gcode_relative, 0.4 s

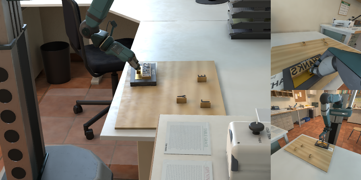R 420 -70 53, 48 34 -81, 58 -82 0, 0, tips 18 40 125, 17 50 125, 6 43 74. Base. Camera 452 -1701 732, -2 90 -43, 100 1 -4

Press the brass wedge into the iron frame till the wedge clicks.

G91 G1 X-2.3 Y-1.7 Z-8.0 A0.0 B-0.1 C-0.7 S0.3
M100 (thumb) 0.3 3.9 -1.7
M100 (index) 0.3 -4.6 -1.4
M100 (middle) 0.0 0.0 -2.9
